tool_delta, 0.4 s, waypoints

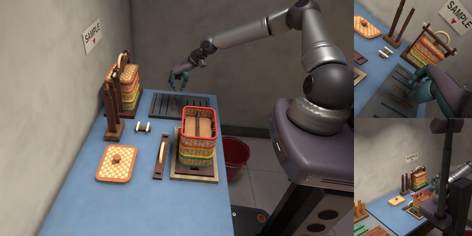R 43 582 932, 0 100 -1, -100 0 4, 12, tips 15 33 125, 24 60 126, 6 60 125, -10 40 66, -21 39 59. Base. Camera 717, 4 63 77, 100 -6 0

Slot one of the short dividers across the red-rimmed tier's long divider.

R453513576501499502501t500500500i500500500m500500500r500500500l500500500
